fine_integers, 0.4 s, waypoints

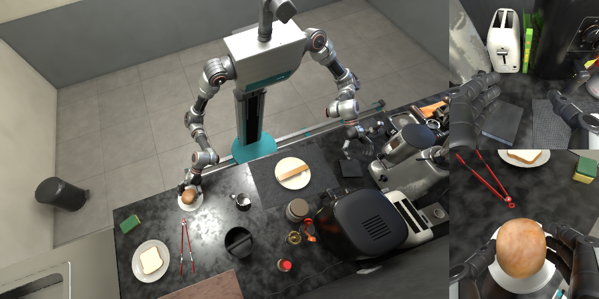R 470 -609 988, 43 -57 -70, -71 -69 12, 64, tips 0 -45 145, 23 34 146, 0 36 146, -23 36 146. L 639 249 1131, 82 -8 -56, -9 -100 0, 70, tips 0 44 145, 23 -42 147, 0 -43 147, -23 -42 147. Base. Camera 903 -435 2172, -46 8 -88, 34 94 -9
47042,-60938,98843,23960,-9473,9166,6379,0,-4508,14476,2303,3430,14616,0,3641,14638,-2303,3553,14641,63935,24904,113052,27347,-1282,14514,6951,0,4449,14549,2303,-4241,14686,0,-4272,14702,-2303,-4236,14684,0,0,0

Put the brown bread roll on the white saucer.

47042,-60937,97641,23984,-9491,9159,5982,0,-4372,14471,2303,3397,14613,0,3442,14638,-2303,3364,14640,63895,24882,113096,27342,-1291,14521,7046,0,4553,14539,2303,-4279,14688,0,-4322,14710,-2303,-4274,14686,3,-8,2
